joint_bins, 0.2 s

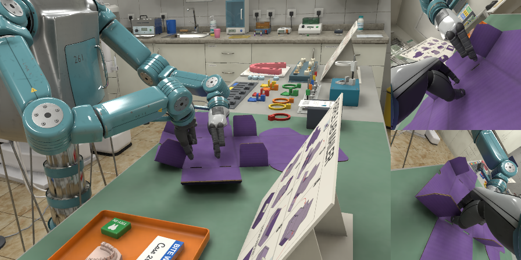R joints 41 34 -48 96 72 -68 -51, 449 -112 880, 11 0 -99, 2 100 0, 0, tips 10 41 122, 17 56 125, 6 44 64. L joints 46 5 -45 59 78 -53 -63, 520 -60 864, 7 -33 -94, -17 92 -34, 10, tips 16 -29 124, 15 -64 125, 6 -44 74. Torso joints 360. Base. Camera 642 -1048 1300, -17 92 -34, 99 17 -5

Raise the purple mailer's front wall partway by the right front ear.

128 128 128 128 128 128 128 38 130 118 129 127 136 128 128 128 130 128 128 128 128 128 128 128 46 128 128 128 128 128 128 128 128 128 128 128 128 128
